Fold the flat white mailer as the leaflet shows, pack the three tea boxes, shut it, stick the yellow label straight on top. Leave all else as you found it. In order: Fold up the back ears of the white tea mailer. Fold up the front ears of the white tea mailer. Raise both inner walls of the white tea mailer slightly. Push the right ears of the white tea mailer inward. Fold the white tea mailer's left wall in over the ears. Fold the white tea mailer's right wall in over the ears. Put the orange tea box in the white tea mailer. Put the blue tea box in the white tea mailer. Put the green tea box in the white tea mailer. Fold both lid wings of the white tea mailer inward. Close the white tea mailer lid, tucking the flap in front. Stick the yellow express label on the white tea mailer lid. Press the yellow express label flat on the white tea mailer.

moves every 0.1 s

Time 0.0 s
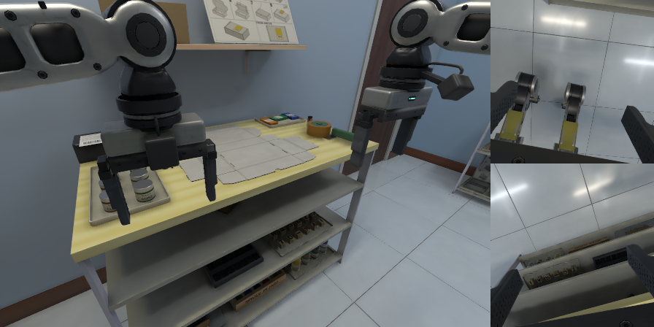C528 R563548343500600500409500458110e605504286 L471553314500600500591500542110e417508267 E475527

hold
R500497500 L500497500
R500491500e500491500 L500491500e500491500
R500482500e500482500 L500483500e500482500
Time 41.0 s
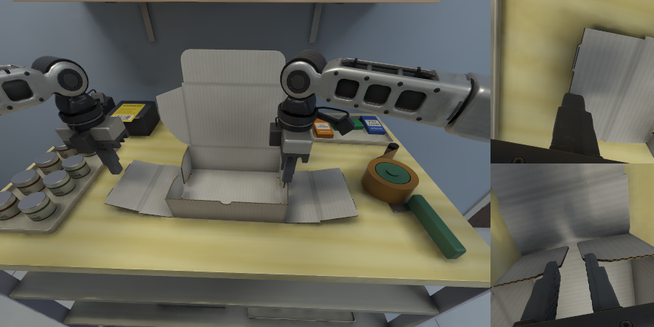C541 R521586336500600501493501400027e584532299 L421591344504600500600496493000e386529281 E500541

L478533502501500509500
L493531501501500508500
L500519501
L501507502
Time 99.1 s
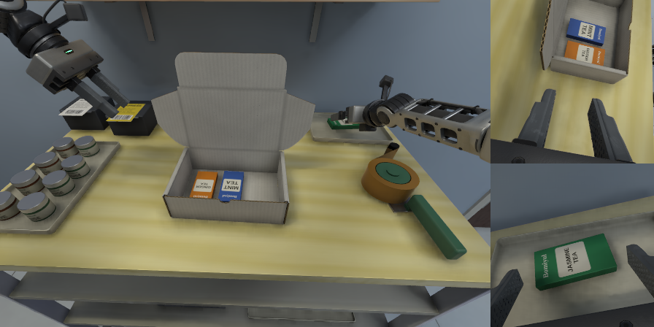C541 R586591408501556583600501498110e593541293 L436553352561579494492499400036e391524285 E500541

hold
R499501500
hold
R499505502
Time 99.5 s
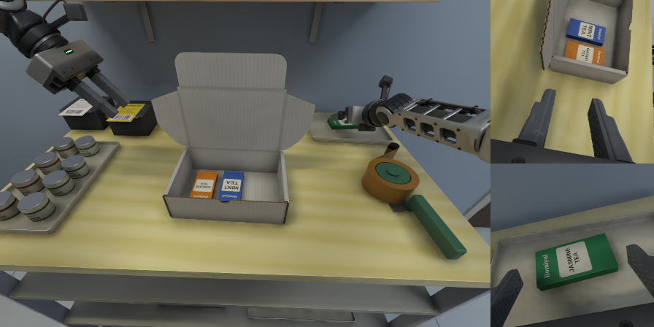C541 R586592408501556583600501498110e593541293 L436553352561579494492499400036e391524285 E500541

R499512507
R498517509500501501500
R499519507
R500515503500500500500
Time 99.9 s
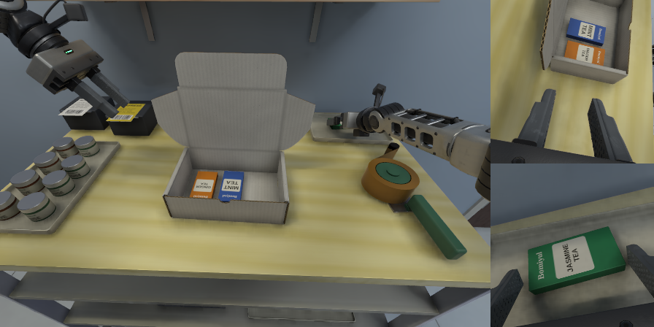C541 R585599411501556583600502497110e586546296 L436554352561579494492499400036e391524285 E500541

R501507501
hold
R500500500
R500501500500500500497
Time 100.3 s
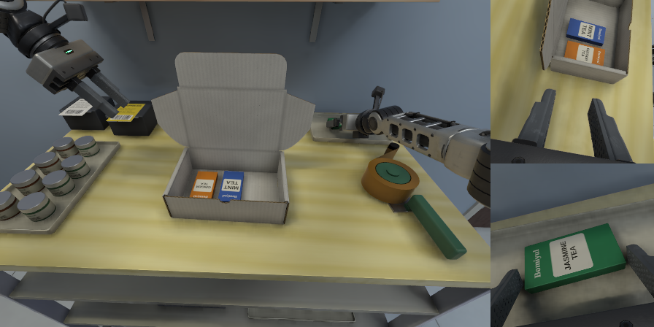C541 R585600411501556583600502497109e584548297 L436553352561579494492499400036e391524285 E500541

hold
R500500500500500500497
hold
R500500500500500500497
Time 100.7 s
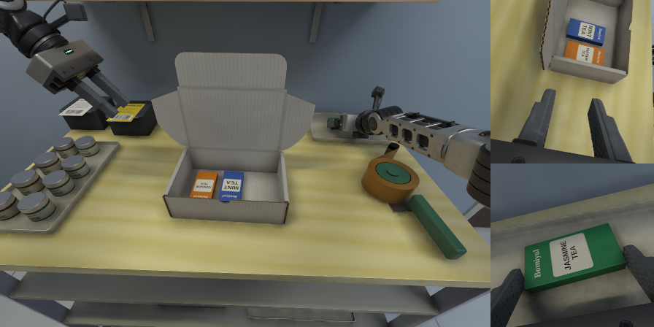C541 R585600411501556583600502498101e584548297 L436553352561579494492499400036e391524285 E500541

hold
R500500500500500500497
hold
hold
hold
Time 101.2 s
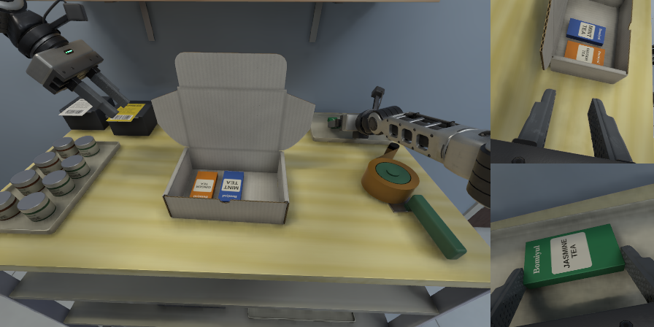C541 R585600411501556583600502498099e584548297 L436553352561579494492499400036e391524285 E500541

R500484496500500500497
R498469491500500500496e526470492
R494461482500500501509
R488463473500500501509
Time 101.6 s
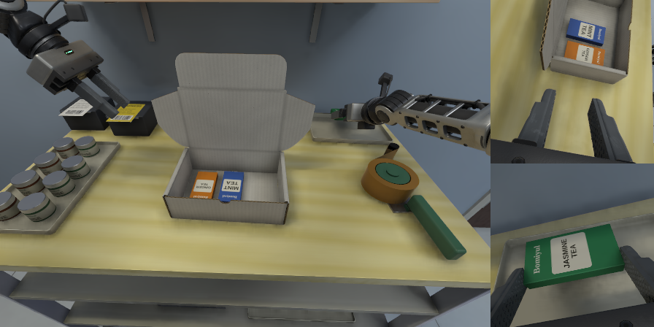C541 R583587406501556583600502497098e593538293 L436554352561579494492499400036e391524285 E500541

R482467464498506502500
R476470457495514505500
R473472452493522508500
R473477449491526510500
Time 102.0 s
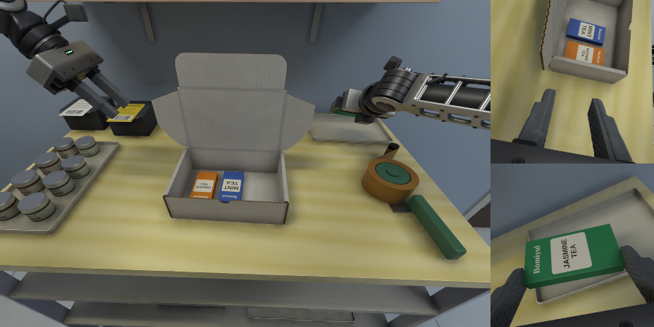C541 R573574387515562577596509473098e604529285 L436554352561579494492499400036e391524285 E500541

R475483446490528510500
R478490443490528510500e495487503
R480495441490528510500e495488503
R482499439490528510500e494491504
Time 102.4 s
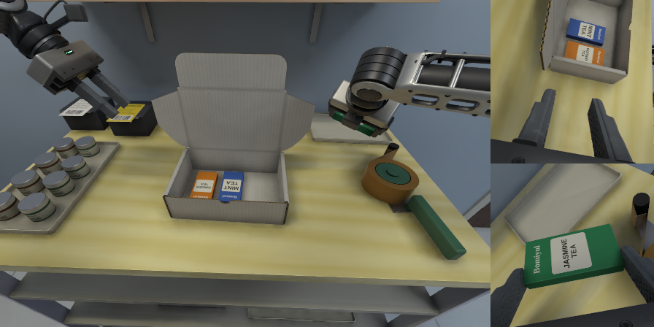C541 R564570362533575557575517435098e603524286 L436554352561579494492499400036e391524285 E500541

R483500439489528510500e493494505
R483500439489528510500e493496505
R477501443489528510500e488496509
R468501449489528510500e480488513
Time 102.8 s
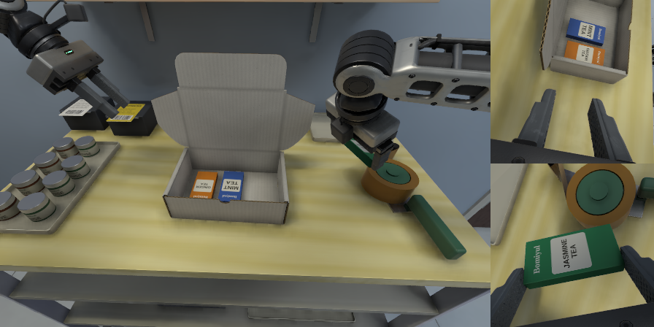C541 R555570337539587530539514409098e600522288 L436554352561579494492499400036e391524285 E500541

R455501465489527510500e464476519
R444500485489527510500e450477524
R438500501491525509500e444489525
R437501508493521508500e444501522
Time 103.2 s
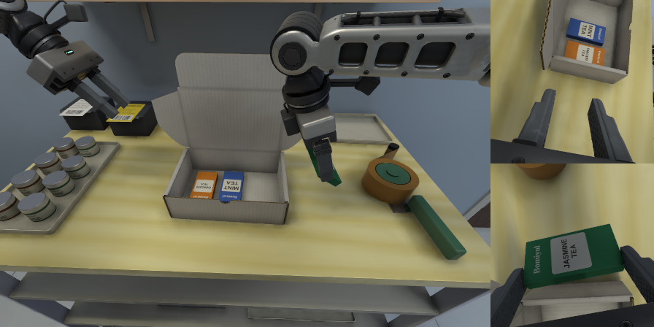C541 R531570332534594503500504400098e581514297 L436554352561579494492499400036e391524285 E500541

R438503510495513505500e443508518
R438506511498505503500e441508513
R451522510500501501500e452513508
R471543507
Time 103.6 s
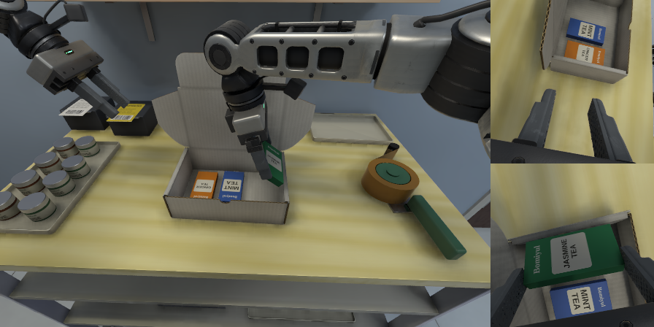C541 R509577336531595498491500400098e557517303 L436554352561579494492499400036e391524285 E500541

R488551504
R496545502
R497535500
R494526500
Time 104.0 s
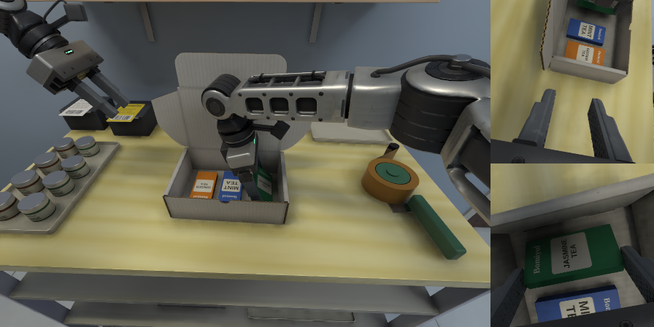C541 R506595337531595498492500400098e552528305 L436554352561579494492499400036e391524285 E500541

R492519501
R493518501
R496514501
R498506500
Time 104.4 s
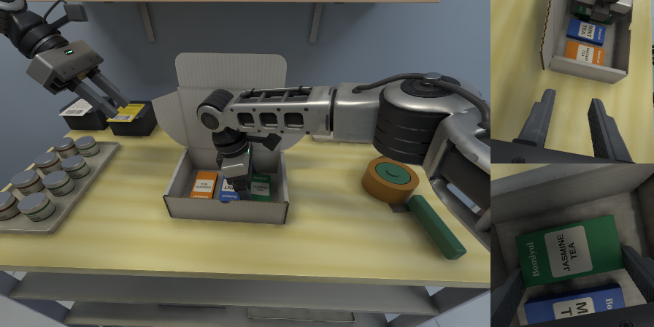C541 R503600337531595497492500400098e549533305 L436554352561579494492499400036e391524285 E500541

hold
hold
R500501500500500501510
R500500500500500501508
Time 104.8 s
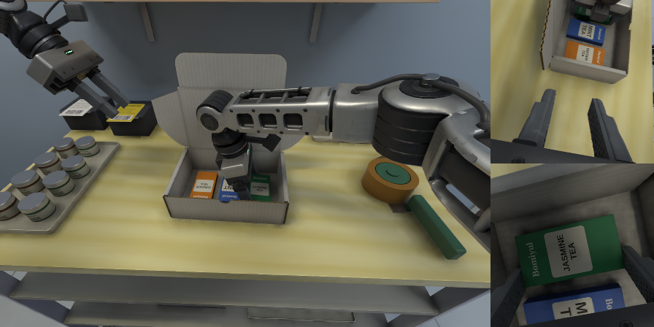C541 R503601337531595498492500400108e548533305 L436554352561579494492499400036e391524285 E500541

hold
R500498500
R499494500e500493500 Le500500500
R499479500e500485500
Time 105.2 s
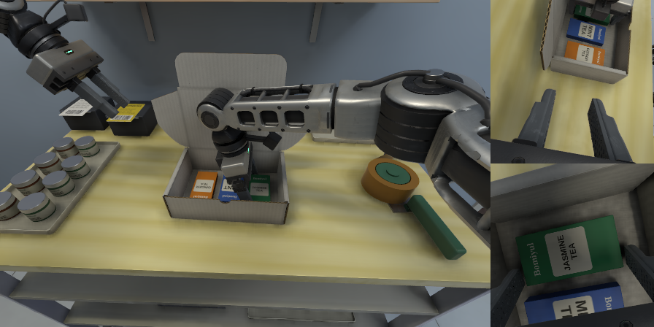C542 R503599337530595498492500400106e549532305 L436554352561579494492499400036e391524285 E500541

R499461499e504479499
R500448498500500503500e511473498
R504443497500500506474e518470497
R518447495501500510500
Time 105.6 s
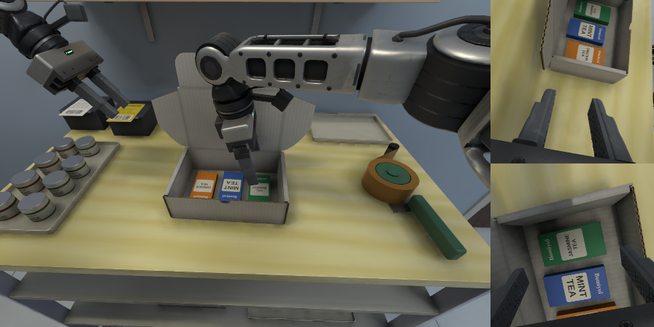C541 R505576336524597498492500400082e553521304 L436554352561579494492499400036e391524285 E500541

R533454493501500513460
R544460493500500515460
R548464494500500516479 L501500502
R550466500500500515500e560496475 L506501509
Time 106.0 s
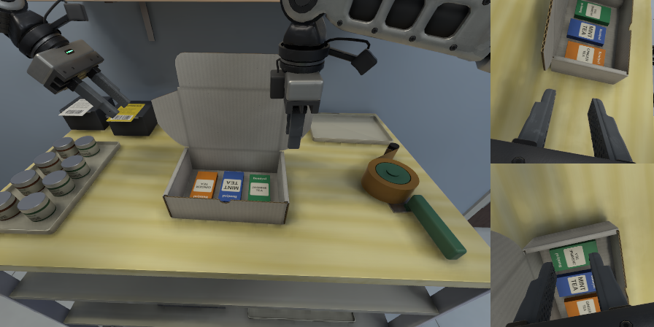C541 R524558334501600500492500400036e580515298 L436554353561579494492499400036e392524285 E500541

R550469509500500515500e549499475 L513502517
R542475524500500513500e527501485 L518505522
R530483538500500509500e504502498 L521509522
R510497546499500505500e480502513 L522516515500499500500
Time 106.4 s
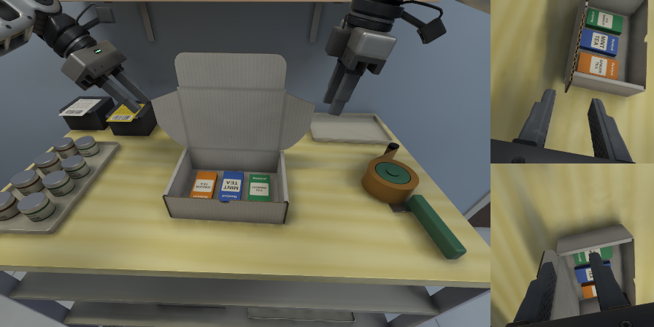C541 R539549346484599500492499400036e593515291 L444556361561579494492499400036e401524293 E500541

R492510546e465503520 L521521507
R480518529 L517521502
R477520510 L513516499
R485514501 L507507498
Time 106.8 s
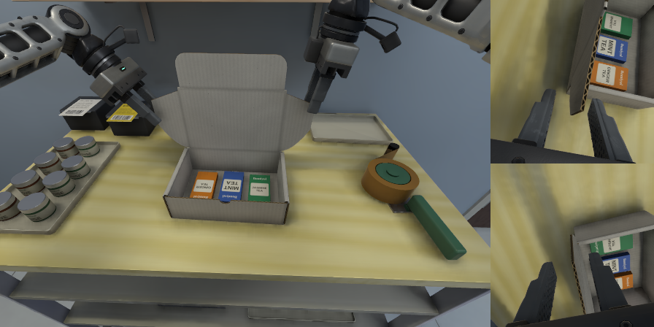C541 R532556356483599499492498400036e582517298 L451564362561579494492499400036e403528295 E500541

L502502499
R498501500
hold
hold
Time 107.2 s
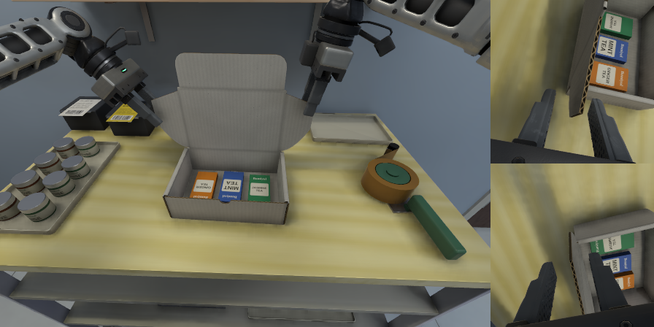C541 R531556356484599500492498400036e581518298 L451565362561579494492499400036e403528294 E500541

hold
R500500499500500500464 L499500500500500500464
R500500499501502500500 L500500500500499500500
R501500498500509500500 L501500498500491500500
R501500497500517500500 L503500496500482500500
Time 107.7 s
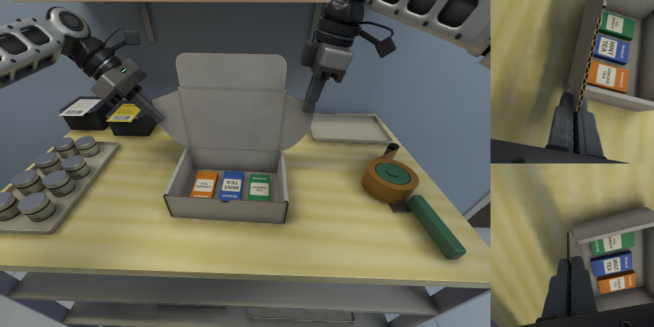C541 R531556355484599501487498401002e582518298 L451565361561579498498499400002e400528293 E500541

R500500497500527499500 L505500493500471501500
R500500498500534499500e507494495 L508500493500463501500e468490470
R498500498500536499500 L511500493500463501500e477484475
R497500500500534500500 L513500494500465501500e488481484
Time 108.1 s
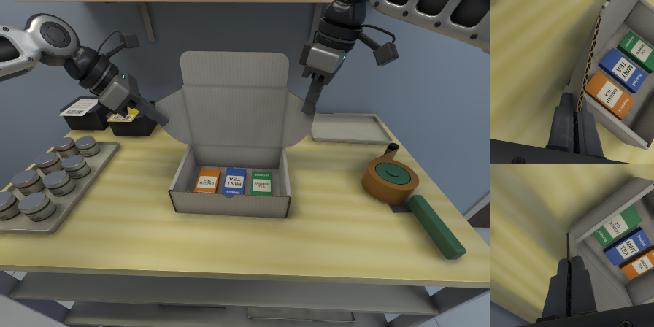C541 R531556354486599508444499417002e585516296 L454565359555579528546499411002e388525282 E500541

R496500501500532500500 L514500495500466501500
R495499502500531500500 L515501497500466501500
R494500503500531500500 L516501498499467501500
R493500505500532500500 L518501500499466501500e519488517
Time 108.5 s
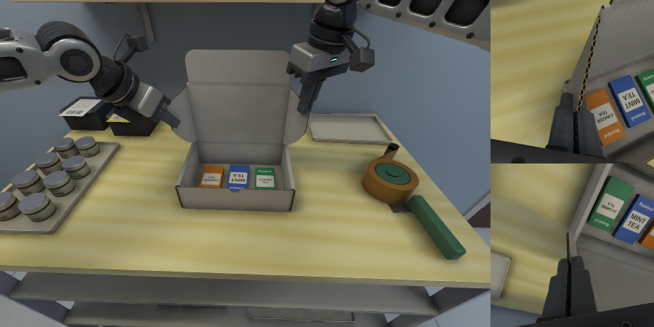C541 R529556354492599513412499452002e583514296 L461564357534579551584500445002e389517281 E500541

R492500508500535500500 L520501503499463501500e530495527
R491500509500536500500 L522501505500461500500
R492501508503533500500e486493503 L522503505503464500500
R494503504507528501500e497493499 L518505504507470500500
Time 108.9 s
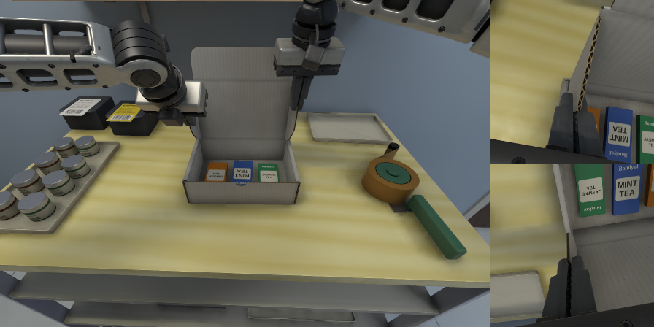C542 R526556357500599516400500501002e577512298 L470564358501578562600500498002e404513292 E500541

R496507494515518502500 L511509497514481499500
R498512485521509501500 L504513489521491499500
R500517479526502500500 L500517485525498500500
R502520477528497499500 L497519486527502502500
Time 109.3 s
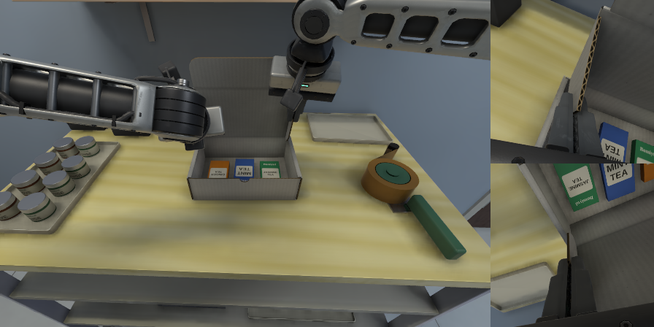C541 R524561352503590544402495517002e586511294 L473569355491556582599495514002e410517297 E500541

R505523479528491495500 L494521488527509505500e496523502
R506522482524487493500e519509491 L493519490524512508500e494520500
R503513489514491495500 L495511494513508505500
L498504498
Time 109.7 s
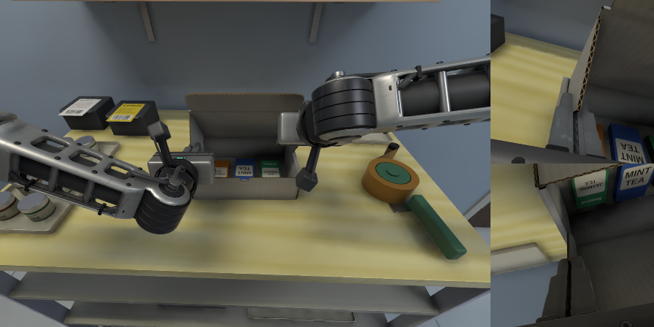C541 R526569345501569572400499502002e594514290 L470576350501525597600500499002e407526297 E500541

hold
hold
R500498500500499500516
R500495498
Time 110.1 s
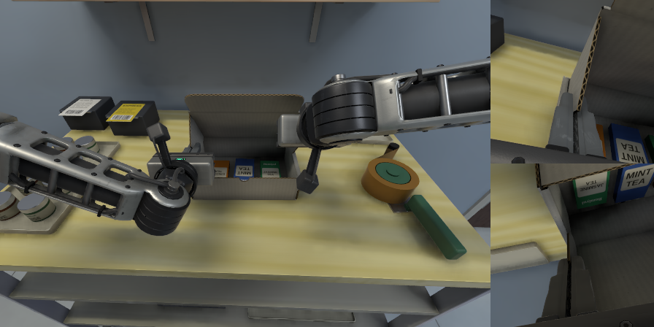C541 R526569345501569572400500501002e595514290 L470576350502525597600500499002e407526297 E500541

R499487489497500500500
R502479482493499500500 L499501500500499501500
R514479483485490495500
R528480489477481489500
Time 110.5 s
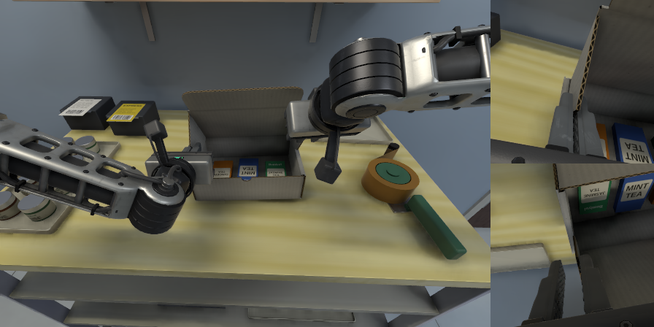C541 R531562339501579561401508492018e597510287 L470575350503526597600499497002e406525296 E500541

R531476498476475486500
R527472506478471485506
R515466510483469486500
R501462513490469488515
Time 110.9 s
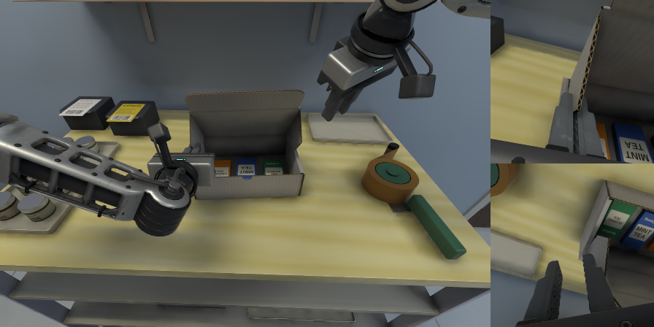C541 R540548341499593536417519448037e601505281 L471576350501525597600500499002e407526297 E500541

R490459515495470490500e478482509
R485458516496471490515
R476466515496470490500
R464480514495470491508
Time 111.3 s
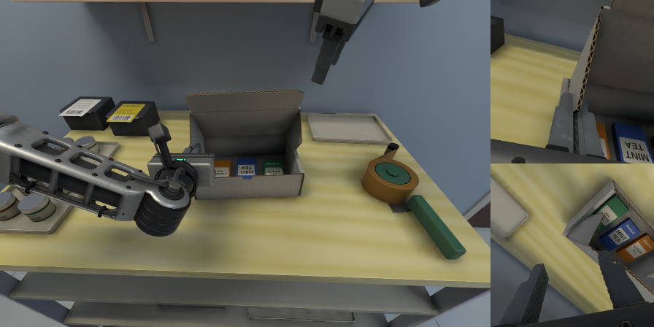C541 R531533348497596529451524416062e589499287 L471576350501525597600500499002e407526297 E500541

R455493512496471491500
R452501510496471490500
R452508508497474492500e452500514
R453514505498480494500e455503511
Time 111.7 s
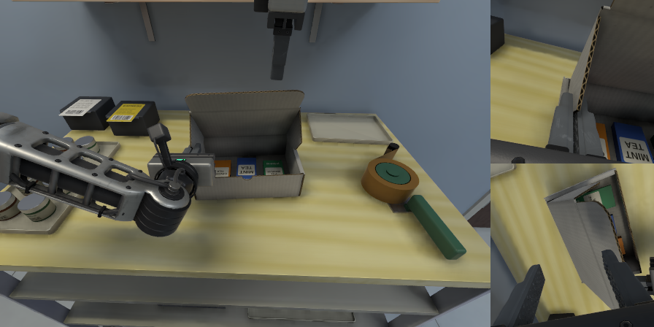C541 R510534352499598522492521403062e567498295 L471576350501525597600500499002e408526297 E500541

R459516503499489496500e463506508
R467516501500496499500e473506505
R480517495
R492519486
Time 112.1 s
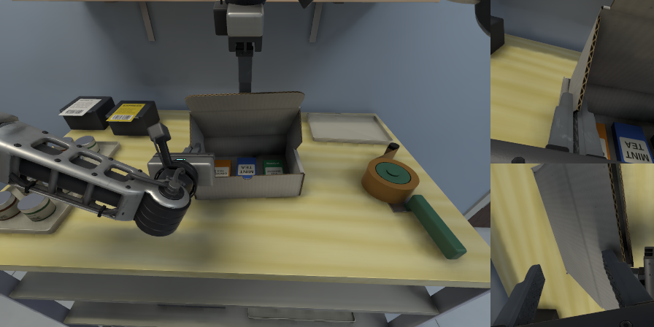C541 R498541350500598521499521402062e556500298 L471576350501525597600500498002e408526297 E500541

R499523484
R500529487
R500533494
R500533503500500500500
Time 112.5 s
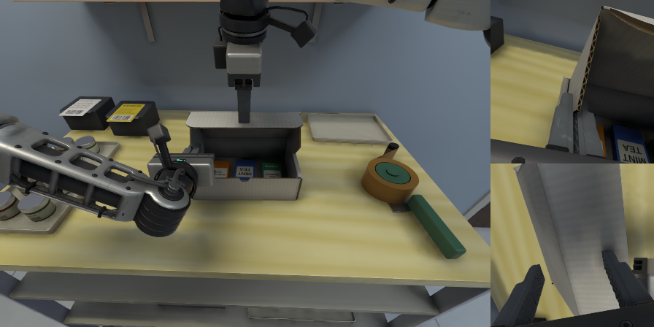C541 R498552345500598520499520402062e561504299 L471576350502525597600500498002e407526297 E500541

R500530510
R500525516e496510505
R500520515500500500500
R500515510500500500470
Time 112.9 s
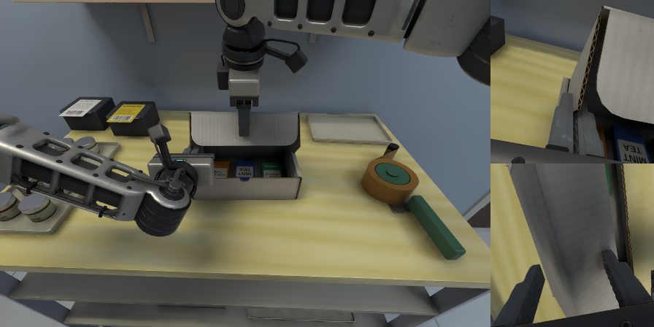C541 R498561350500598519499519402062e560509301 L470576350501525597600500499002e408526297 E500541

R500511507504500500500
R501506507511501500500
R501503504511501500500
R501503503506500500497
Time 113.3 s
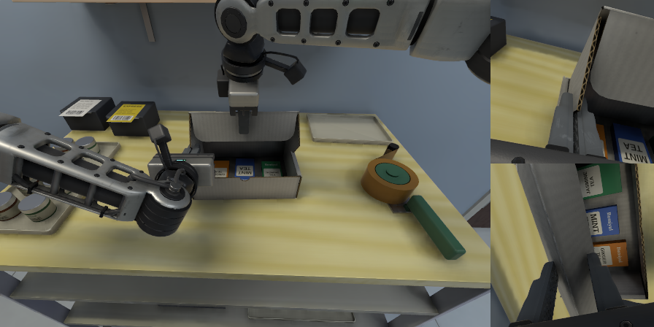C541 R498563352500595531499531405030e562509301 L470576350500525597600501500002e408526297 E500541

hold
hold
L501500498499500499516
L501498494
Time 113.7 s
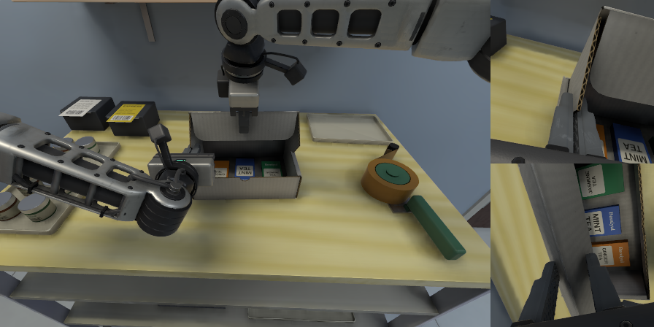C541 R498563352500595531499531405030e562509301 L470576350500525597600500500016e408526297 E500541

L501494478
R501503501501501500503 L496491467499501502500e494495496
R501507498506501500500 L479492476499504513500e480491486
R501510494511500500500 L461494494500507525500e461493472
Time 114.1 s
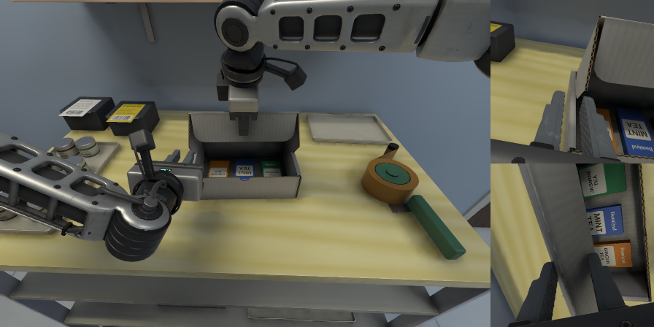C541 R498564351500593537499537407033e563508300 L464573340501526597599513495018e403524294 E500541

R501515491515500499497 L454497511498507532500e454500464
R501517490518501499500 L455500522496507535503e458507462
R501519491518501500496 L452500529495507537500e462509461
R501519492517500500500 L446500532494507537509e470508463
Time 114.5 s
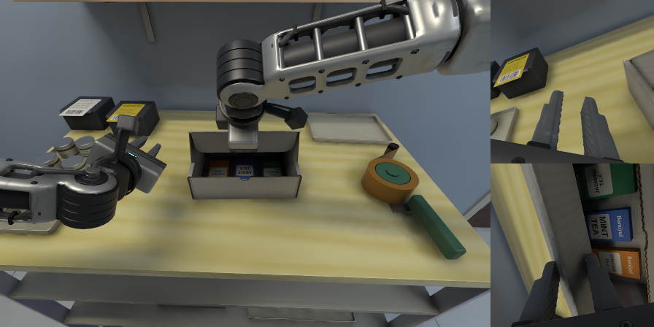C541 R498570347501580561499561420029e566507299 L444572350496531595578561483029e385526278 E500541

R501520493517500500500e494502502 L443499534494507537500e476505467
R501521494517500500500e489505503 L443499534495508537505e484502475
R500519496516500500500 L444500534495507536500e490501483
R500517497511500500500 L446501537495507536500e496502493
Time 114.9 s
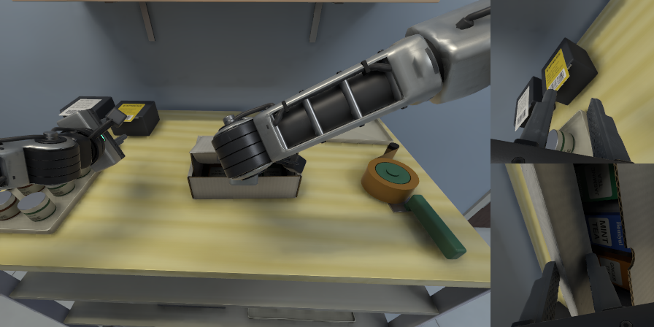C541 R498577344501562579499579438029e562508301 L419571365488534593533590471034e377527267 E500541

R501511498495500500503 L454503544495507534500e505500509
R501506497478500500507 L464507549496506529500
R501502496468500500500 L478509545498503517500
R501502494465500501507 L489508536499501506500
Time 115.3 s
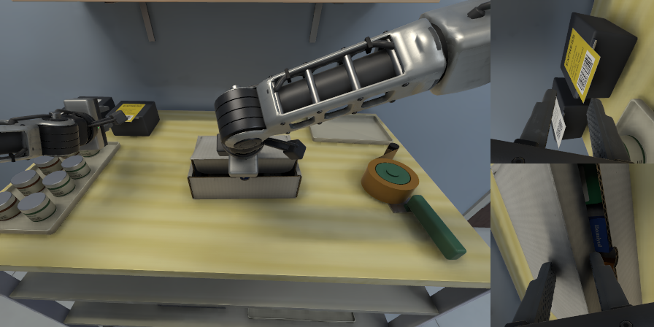C541 R498579342501584555499555416044e564508300 L405574384483533593499594466034e381527274 E500541

R500504491465500501500 L497505520
R500506490467500501510 L501502507
R500510490472500500500
R500512492477500500508
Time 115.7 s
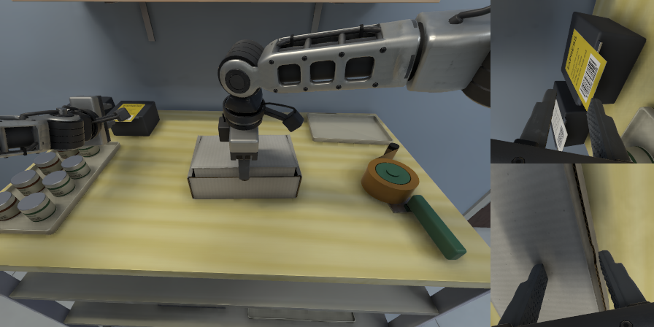C541 R498581338500599513499513401063e564514302 L404575388483533593498594466034e384528278 E500541

R500513494485500500500
R500512497492500500500
R500508498
hold
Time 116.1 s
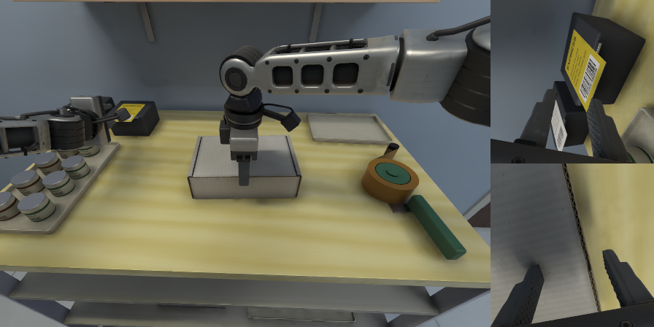C541 R498585337499600504499503400063e562519303 L404575388483533593498594466034e384528278 E500541

hold
hold
R500495498 L501512502
R501487500499500501491 L501522505
R507483510499500506500 L501521509
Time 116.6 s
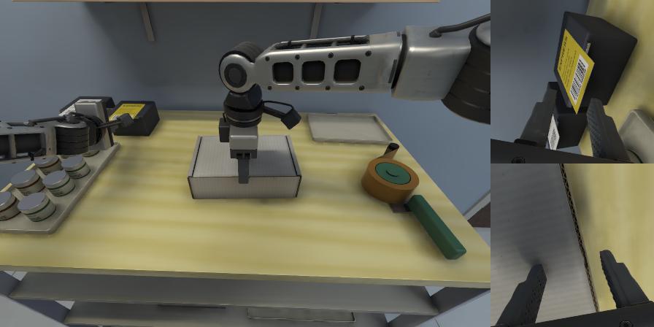C541 R498582337499600503499503400054e563518303 L405580389483534593499594466034e385530279 E500541

R513483519499500511491e522498496 L502514512
R517482526499499514500 L501507515
R518479530499499515491 L500502517e512500514
R519479530499499514500 L501498513
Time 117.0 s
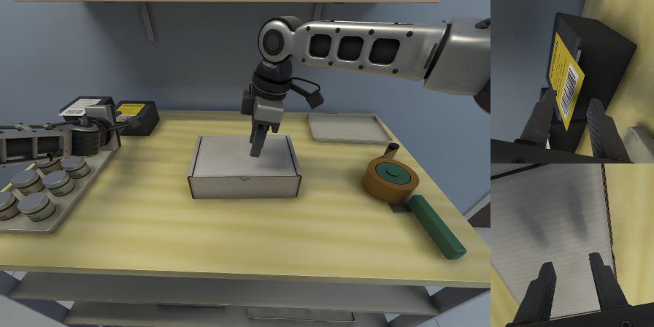C541 R505574347480598501500501400036e572519301 L405584395483533593499594466034e390533284 E500541

R519479529499500514492 L501496507500500500466
R515483524499500514500 L499495502
R511488518500499513500 L500494501
R506494510500499508500 L500499499
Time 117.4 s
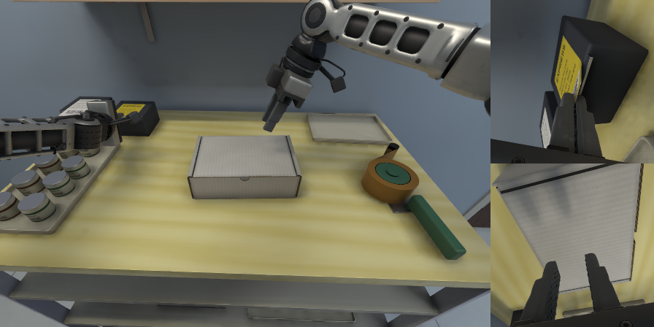C541 R511566358460592500500500400028e577523300 L405582397483534593498594466000e391532286 E500541

R502498503500500503500 L500497499
L500492498
R500500500 L501484495
L503474490500499500500
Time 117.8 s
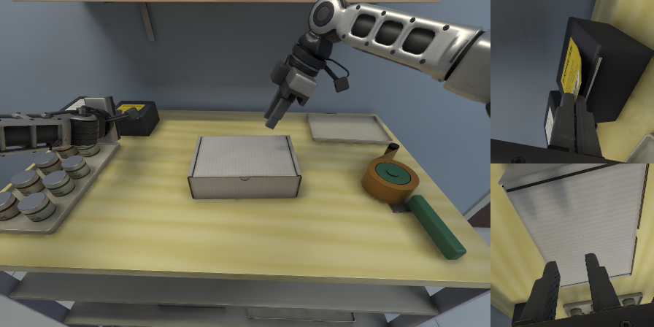C541 R512566359457590500500500400028e577523300 L406578396483533593499594466000e390529284 E500541

L509470484
L527476476
L543486469e499488497
L551493467500499500500e505491504
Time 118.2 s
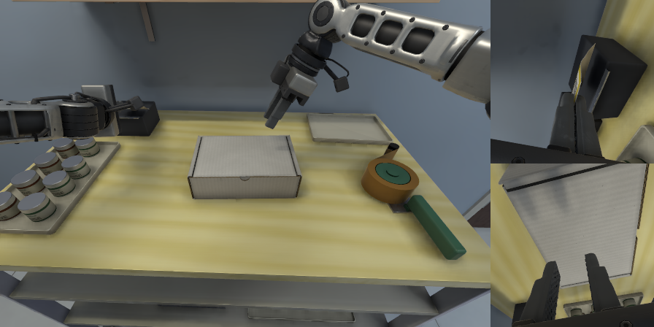C541 R512566359457590500500500400028e577523300 L416568386483534593499594466000e387523280 E500541

L553496467e510493509
L553498467500499500500e515495514
L553498467e518496517
L554497467500499500500e524496521
